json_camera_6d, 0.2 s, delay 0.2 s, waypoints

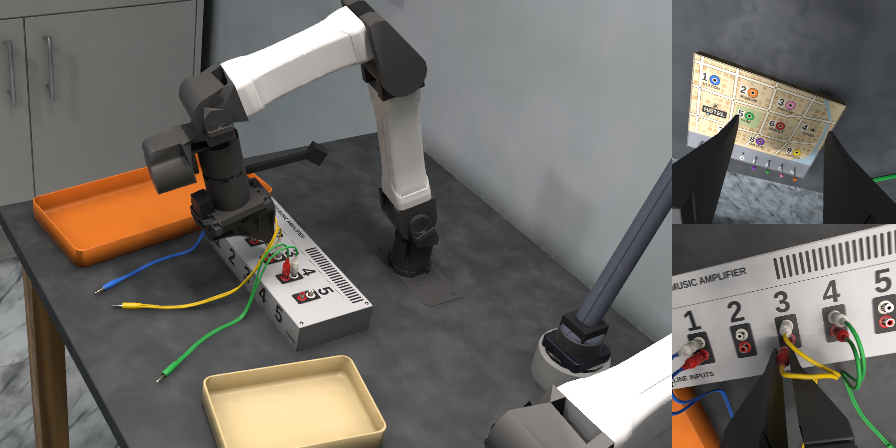R -98 12 1368, 10 74 67, 52 54 -67, 10. L 153 361 879, -16 80 58, 58 55 -60, 75. Camera 1680, 13 -82 -56
{"right": {"position": [-0.098, 0.012, 1.368], "rotation": [0.850, -0.411, 0.330, 0.518, 0.538, -0.665], "gripper": 0.010}, "left": {"position": [0.153, 0.361, 0.879], "rotation": [0.799, -0.243, 0.550, 0.580, 0.553, -0.599], "gripper": 0.075}}

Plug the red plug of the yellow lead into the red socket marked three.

{"right": {"position": [-0.094, 0.015, 1.369], "rotation": [0.852, -0.409, 0.328, 0.516, 0.540, -0.665], "gripper": 0.002}, "left": {"position": [0.153, 0.361, 0.879], "rotation": [0.799, -0.243, 0.549, 0.580, 0.553, -0.599], "gripper": 0.075}}
